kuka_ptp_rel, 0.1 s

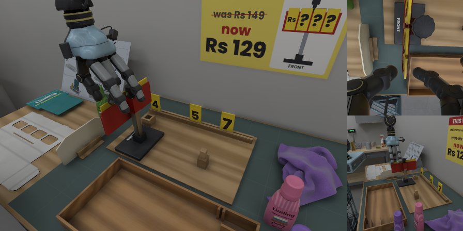R joints 15 7 15 136 -9 38 84, 479 -27 1087, 0 -6 -100, 21 -97 6, 27, tips 0 -26 176, 30 103 172, 0 24 178, -30 103 172. Torso joints 574. Camera 262 -505 1349, 58 58 -57, 68 -73 -5

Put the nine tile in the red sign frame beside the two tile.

PTP_REL {A1 0.23, A2 -2.45, A3 -0.03, A4 0.35, A5 1.22, A6 1.91, A7 -1.30}
GRIP(47.0)
SET_thumb({thumb_x 0.0, thumb_y -3.4, thumb_z 0.0})
SET_index({index_x 0.0, index_y 1.6, index_z -1.2})
SET_middle({middle_x 0.0, middle_y 3.3, middle_z 0.0})
SET_ring({ring_x 0.0, ring_y 1.2, ring_z -0.6})
